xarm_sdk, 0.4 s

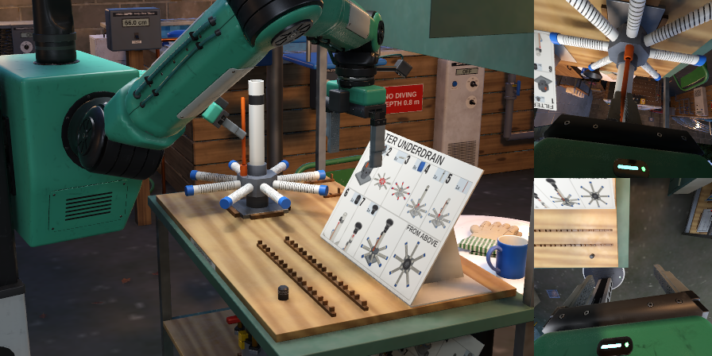R 459 -350 355, 0 0 -100, 0 -100 0, 110. L 624 350 234, 75 -17 -64, 22 97 0, 9. Base. Camera -359 -1407 698, 50 82 -28, 85 -52 -1
right.set_servo_cartesian([459.4, -349.7, 355.0, -180.0, 0.1, 0.0])
right.set_gripper_position(850)
left.set_servo_cartesian([624.3, 350.2, 233.7, 179.6, 50.5, 166.8])
left.set_gripper_position(67)
base.move(0.0, 0.0, 0.0)

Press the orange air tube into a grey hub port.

right.set_servo_cartesian([459.4, -349.6, 355.0, -179.9, 0.1, 0.0])
left.set_servo_cartesian([624.4, 350.3, 212.1, 179.6, 50.5, 166.8])
left.set_gripper_position(0)
